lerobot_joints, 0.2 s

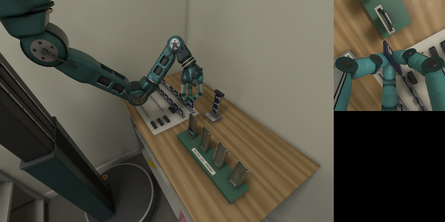R joints 4 35 104 -42 -108 -155, 521 -126 1083, -8 -17 -98, -55 83 -10, 2, tips 0 -8 151, 11 6 153, -6 3 151. Torso joints 753. Base. Camera 191 -587 1551, 29 66 -69, 89 -45 -5
{"j1.pos": 3.9, "j2.pos": 34.8, "j3.pos": 104.4, "j4.pos": -42.2, "j5.pos": -107.5, "j6.pos": -155.3, "grip.pos": 1, "thumb_x.pos": 0.0, "thumb_y.pos": -8.1, "thumb_z.pos": 150.9, "index_x.pos": 11.2, "index_y.pos": 6.5, "index_z.pos": 152.6, "middle_x.pos": -6.0, "middle_y.pos": 3.5, "middle_z.pos": 151.5, "t1.pos": 753.4, "forward.pos": 0.0, "left.pos": 0.0, "turn_left.pos": 0.0}

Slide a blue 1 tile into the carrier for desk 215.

{"j1.pos": 5.5, "j2.pos": 34.1, "j3.pos": 107.5, "j4.pos": -43.3, "j5.pos": -107.9, "j6.pos": -159.1, "grip.pos": 0, "thumb_x.pos": 0.0, "thumb_y.pos": -0.6, "thumb_z.pos": 147.3, "index_x.pos": -3.9, "index_y.pos": -2.0, "index_z.pos": 143.9, "middle_x.pos": 6.1, "middle_y.pos": -3.0, "middle_z.pos": 143.8, "t1.pos": 753.4, "forward.pos": 0.0, "left.pos": 0.0, "turn_left.pos": 0.0}
